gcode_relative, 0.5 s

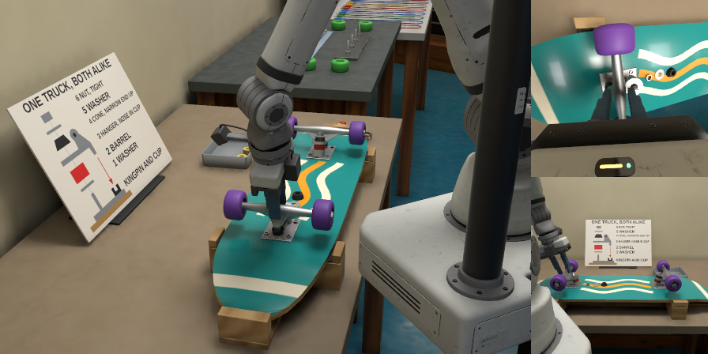R 275 296 954, 24 -19 -95, 73 -62 30, 27. Base. Camera -651 718 1489, 83 -36 -43, -41 -91 -3

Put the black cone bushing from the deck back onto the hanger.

G91 G1 X9.8 Y-7.3 Z33.0 A0.1 B2.7 C12.1 S34.0
